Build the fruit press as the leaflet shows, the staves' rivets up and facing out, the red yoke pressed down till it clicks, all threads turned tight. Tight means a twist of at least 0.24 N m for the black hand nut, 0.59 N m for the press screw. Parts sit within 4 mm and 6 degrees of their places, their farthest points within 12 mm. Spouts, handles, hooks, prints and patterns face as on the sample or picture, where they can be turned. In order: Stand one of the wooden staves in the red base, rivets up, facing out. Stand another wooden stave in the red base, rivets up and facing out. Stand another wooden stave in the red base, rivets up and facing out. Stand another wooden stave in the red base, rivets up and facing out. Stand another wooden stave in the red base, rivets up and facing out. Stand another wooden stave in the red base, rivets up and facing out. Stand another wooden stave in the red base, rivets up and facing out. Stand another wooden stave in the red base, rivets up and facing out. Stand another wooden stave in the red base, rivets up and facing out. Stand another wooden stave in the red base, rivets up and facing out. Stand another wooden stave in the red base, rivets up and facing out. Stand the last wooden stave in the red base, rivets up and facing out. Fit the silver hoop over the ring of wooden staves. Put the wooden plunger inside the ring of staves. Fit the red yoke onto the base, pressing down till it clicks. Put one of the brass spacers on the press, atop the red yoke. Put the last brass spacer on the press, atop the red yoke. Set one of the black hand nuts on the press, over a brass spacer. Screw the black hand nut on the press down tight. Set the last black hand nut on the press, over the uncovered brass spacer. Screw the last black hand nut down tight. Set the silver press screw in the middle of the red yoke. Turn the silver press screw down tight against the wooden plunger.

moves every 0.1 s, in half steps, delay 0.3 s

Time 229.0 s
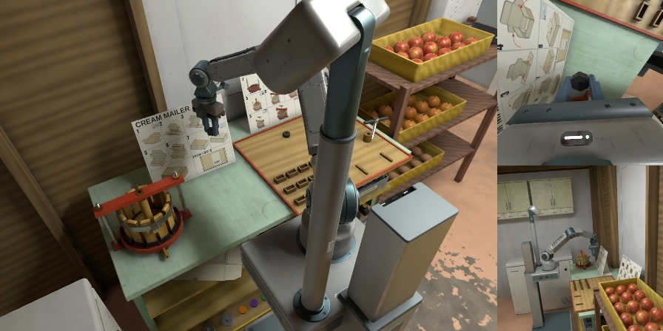C542 R455693501500600501584500445033e533610471

R408492402497448501500
R407492404499448502500
R405492405499448502500
R402492406500448500500e409532478
R401494410500446500500e407538473
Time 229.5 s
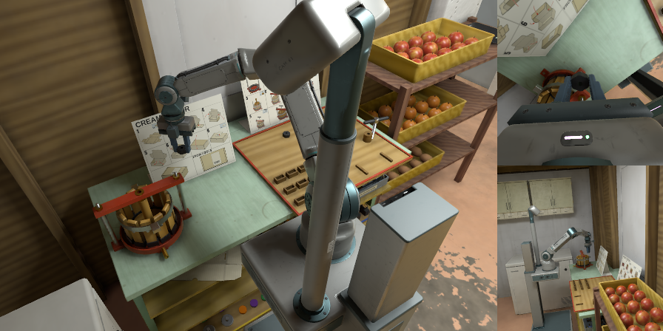C542 R432692476500600500600500490033e515613468

R400494412500448500500e405540464
R398492411499448502500e402542454
R395492412499448502500e400544442
R396494415501448503500e400548432
R402500422502452501500
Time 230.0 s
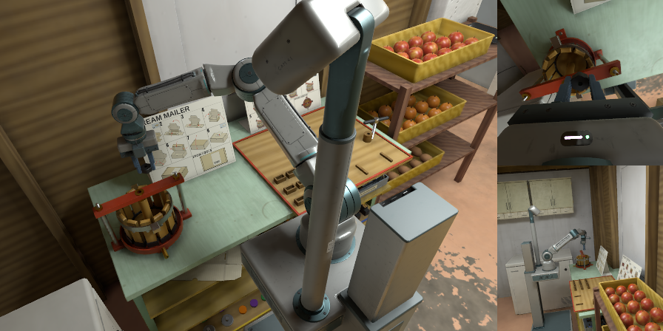C542 R406690452501600500593500537033e490622460

R409510431500456500500
R432524451499466502500
R456534469499478502500
R481530488
R493520495
